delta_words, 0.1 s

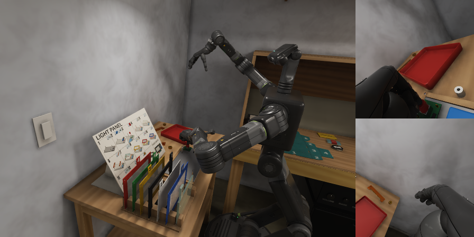R 144 180 1352, 0 100 0, -89 0 45, 96, tips 15 -12 123, 21 106 124, 4 106 125, -13 107 122, -28 104 102. L 97 605 1101, -7 93 37, 39 37 -84, 0, tips 21 -44 80, 18 -45 123, 6 -44 74, -10 -40 66, -23 -39 60. Base. Camera 656, 2 37 93, 100 -6 0

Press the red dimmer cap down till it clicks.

R left 1 down 1 away 1 tipaway 0 L right 3 down 23 near 4 tipnear 2 tipright 1t500500500i502509496m500500500r500501501l500501500 B500500500
